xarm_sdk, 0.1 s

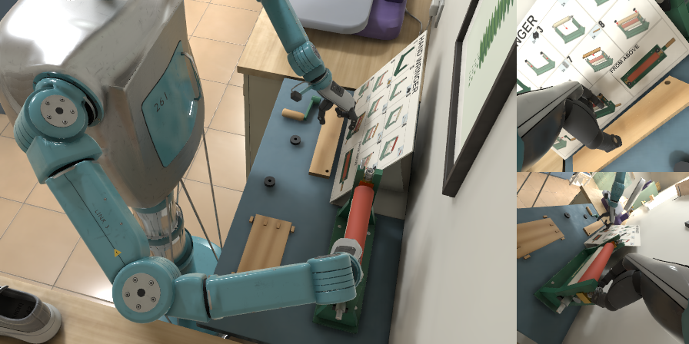R 545 -214 214, 25 0 -97, -1 100 0, 5, tips 15 33 124, 16 62 126, 7 44 66. L 435 314 59, 2 0 -100, -100 -2 -2, 43, tips 15 -7 124, 15 -86 126, 6 -43 74. Base. Camera 506 -688 1145, -17 57 -80, 96 29 0
right.set_servo_cartesian([545.3, -214.3, 214.1, 180.0, 14.5, -179.3])
right.set_gripper_position(44)
right.move_thumb(15.0, 33.3, 124.5)
right.move_index(15.6, 62.3, 125.6)
right.move_middle(6.7, 44.2, 66.2)
left.set_servo_cartesian([434.7, 314.0, 59.3, -178.6, 0.2, -88.9])
left.set_gripper_position(377)
left.move_thumb(15.3, -7.3, 124.3)
left.move_index(15.2, -86.2, 125.6)
left.move_middle(6.4, -43.5, 74.2)
base.move(0.0, 0.0, 0.0)

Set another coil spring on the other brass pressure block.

right.set_servo_cartesian([545.2, -214.4, 214.3, 180.0, 14.5, -179.4])
right.set_gripper_position(48)
right.move_thumb(15.0, 32.3, 124.5)
right.move_index(15.6, 63.3, 125.6)
right.move_middle(6.6, 43.9, 65.6)
left.set_servo_cartesian([421.0, 314.1, 36.3, -178.6, 0.1, -88.9])
left.set_gripper_position(373)
left.move_thumb(15.3, -7.7, 124.3)
left.move_index(15.2, -86.4, 125.6)
left.move_middle(6.4, -43.5, 73.5)
